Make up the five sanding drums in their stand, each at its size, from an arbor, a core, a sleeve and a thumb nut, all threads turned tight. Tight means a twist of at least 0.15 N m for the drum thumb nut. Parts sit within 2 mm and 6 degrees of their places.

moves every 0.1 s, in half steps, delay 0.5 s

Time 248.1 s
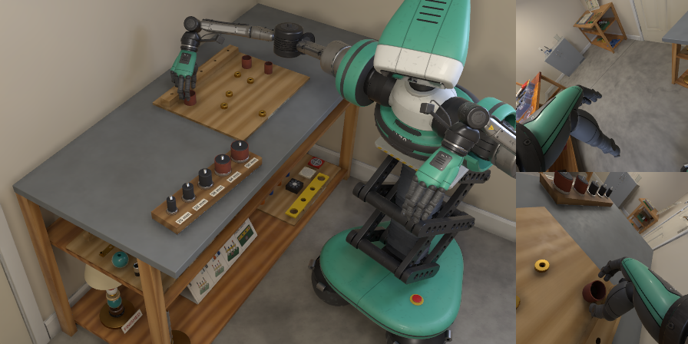C542 R442817708499600501474501404056t515511624i524582626m506582625r490540566l478539560e525768711 L596754514499600500571500570096t515512623i521394624m504394625r487393622l472396602e685750515

R500500500t500505500i500495500m500495500
Rt500505500i500495500
R501500498t500505500i500495500m500495500
Rt500504500i500495500m500495500
Rt500504500i500494500
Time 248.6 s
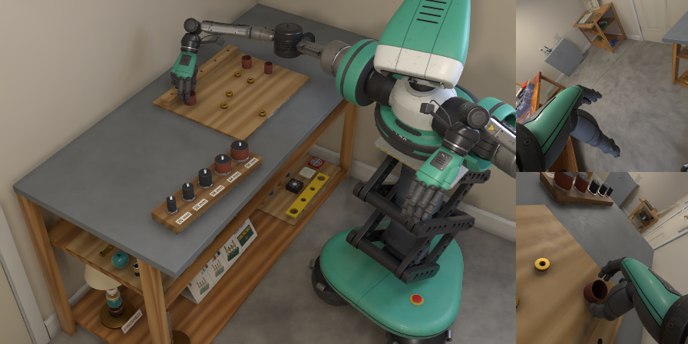C542 R442818708499600501474501404055t515511624i524582626m506582625r490540566l478539560e525768711 L596754514499600500571500570096t515512623i521394624m504394625r487393622l472396602e685750515

Rt500503500i500494500m500496500
Rt500504500i500497500m500496500
Rt500499500i500500499m500496500
Rt499500500i500498499m500501500
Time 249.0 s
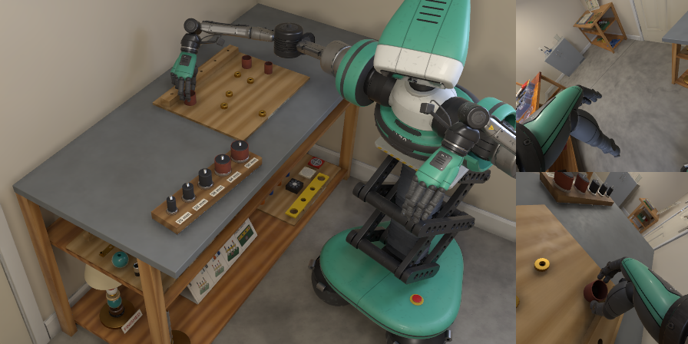C542 R442818707499600501474501404044t515517624i524576626m506576625r490540566l478539560e525768711 L596754514499600500571500570096t515512623i521394624m504394625r487393622l472396602e685750515

Rt500505499i499495499m500499499
Rt501511499i499494500m500497499r500500498l501500498
Rt501513498i499493499m500495499r500500497
Rl501500497
R501496498t501512498i499492498m500495499r500500497
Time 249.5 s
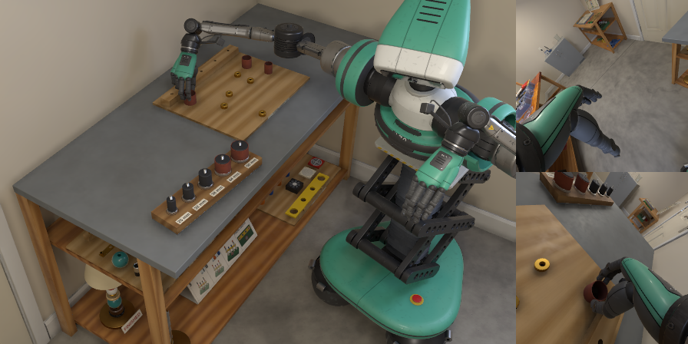C542 R442818707499600501474501404038t515518624i524572626m506572625r490540566l478539560e525768711 L596754514499600500571500570096t515512623i521394624m504394625r487393622l472396602e685750515

R502478491r500500497l501500498
R504460478l500500498
R510458453r500500497l500500498
R517468428
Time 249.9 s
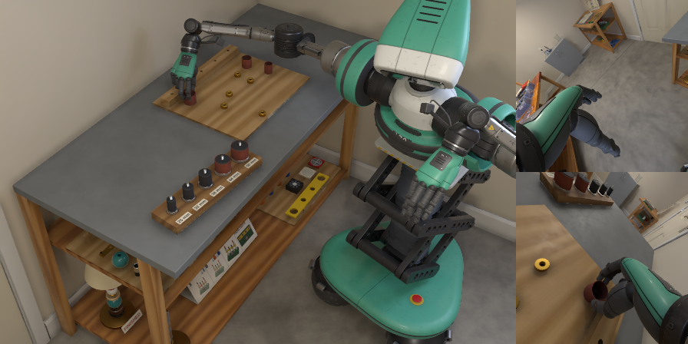C542 R442818707499600501474501404036t515520624i524571626m506571625r490540564l479539558e525768711 L596754514499600500571500570096t515512623i521394624m504394625r487393622l472396602e685750515

R519478412498498499500r500501497l500501498e522518517
R519482412
R515486426
R511490448500498500500r500501499l500501498
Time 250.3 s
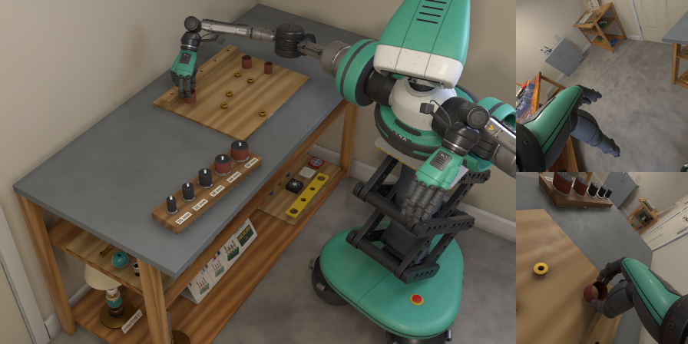C542 R442814705499600501474501404036t515520624i524570625m506571625r490540561l479540555e526769712 L596754514500600500571500570096t515512623i521394624m504394625r487393622l472396602e685750515

R506496472
R503498490
Rr499501499l500501499
hold
